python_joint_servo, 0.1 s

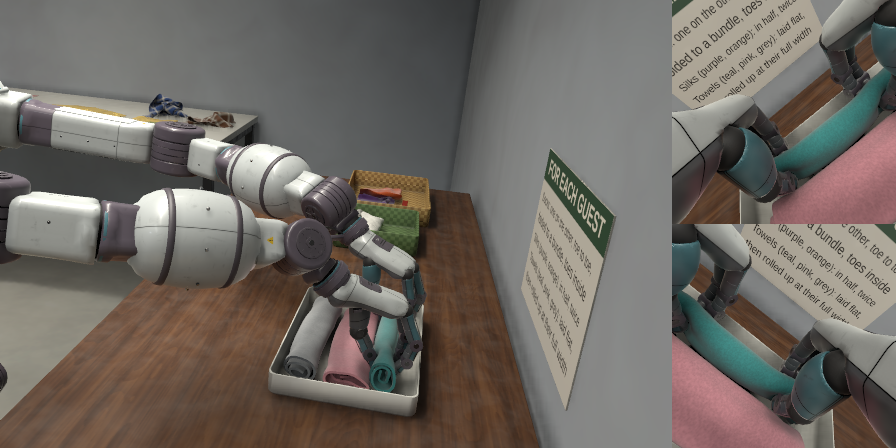R joints 127 23 -102 55 66 -40 41, 1100 -134 843, 21 -2 -98, 97 12 21, 14, tips 22 40 154, 30 75 155, 6 74 154. L joints 120 14 -85 48 57 -45 33, 1107 31 844, 21 -1 -98, -96 19 -21, 15, tips 22 -37 154, 29 -72 155, 6 -71 155. Torso joints 292. Base. Camera 1093 -1069 1402, -10 94 -33, 99 14 9
right.servo_j([2.214, 0.394, -1.788, 0.956, 1.146, -0.692, 0.714])
right.gripper.move(0.014)
right.move_thumb(0.022, 0.040, 0.154)
right.move_index(0.030, 0.075, 0.155)
right.move_middle(0.006, 0.074, 0.154)
left.servo_j([2.088, 0.245, -1.487, 0.839, 1.002, -0.789, 0.581])
left.gripper.move(0.015)
left.move_thumb(0.022, -0.037, 0.154)
left.move_index(0.029, -0.072, 0.155)
left.move_middle(0.006, -0.071, 0.155)
torso.move(0.292)
base.move(0.000, 0.000, 0.000)

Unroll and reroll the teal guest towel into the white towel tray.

right.servo_j([2.206, 0.372, -1.767, 0.901, 1.236, -0.732, 0.619])
right.gripper.move(0.011)
right.move_thumb(0.021, 0.042, 0.153)
right.move_index(0.029, 0.074, 0.154)
right.move_middle(0.006, 0.073, 0.154)
left.servo_j([2.089, 0.213, -1.469, 0.771, 1.074, -0.826, 0.500])
left.gripper.move(0.000)
left.move_thumb(0.022, -0.040, 0.153)
left.move_index(0.029, -0.070, 0.154)
left.move_middle(0.006, -0.070, 0.154)
